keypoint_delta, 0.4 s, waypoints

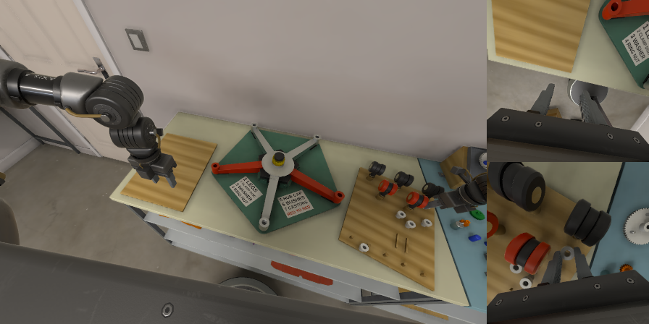R 704 658 308, -4 98 20, 98 0 18, 24. L -250 506 319, 0 100 0, 96 0 -27, 51. Base. Head 9 52. Camera 709, 0 79 62, 100 0 0

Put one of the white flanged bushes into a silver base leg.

R462394496508501499483501500 L500500499499500501499500501 B500500500
